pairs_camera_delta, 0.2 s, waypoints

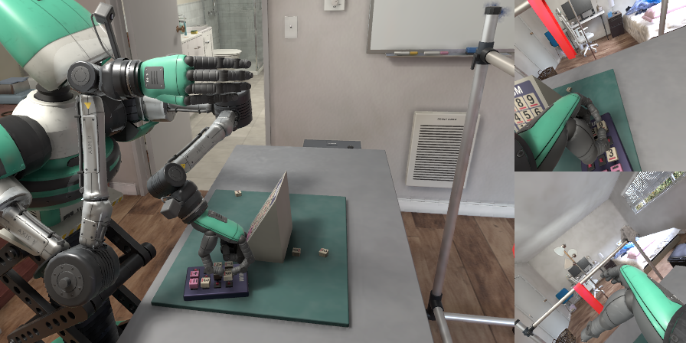R -52 -172 678, 85 -14 52, 53 20 -82, 96, tips 15 -12 123, 21 106 124, 4 106 125, -13 107 122, -28 104 102. L -55 204 796, 5 98 20, -100 7 -6, 5, tips 18 -32 107, 18 -60 108, 7 -44 64, -10 -42 58, -22 -41 53. Camera 575, -4 -90 -43

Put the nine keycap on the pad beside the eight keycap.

R: position x=+0 y=+0 z=+0 | L: position x=+0 y=+1 z=+0 rotation rx=+0.0 ry=-0.2 rz=+0.0 grip=-5 thumb thumb_x=+0 thumb_y=-2 thumb_z=-2 index index_x=+0 index_y=+4 index_z=-2 middle middle_x=+0 middle_y=+0 middle_z=+0 ring ring_x=+0 ring_y=+0 ring_z=+0 little little_x=+1 little_y=+1 little_z=+1
